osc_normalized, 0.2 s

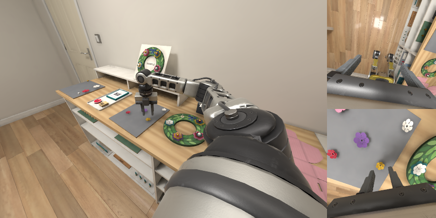R 446 -444 63, -1 0 -100, -81 -58 1, 38. L 390 106 395, 0 0 -100, 0 -100 0, 110. Base. Head -56 35. Camera 89 -73 447, 46 -68 -57, -83 -56 0

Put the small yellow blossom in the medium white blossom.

[0.021, 0.005, -0.033, 0.000, 0.000, 0.000, 0.30, 0.000, 0.000, 0.000, 0.000, 0.000, 0.000, -1.00, 0.000, 0.000, 0.000, 0.000, 0.000]
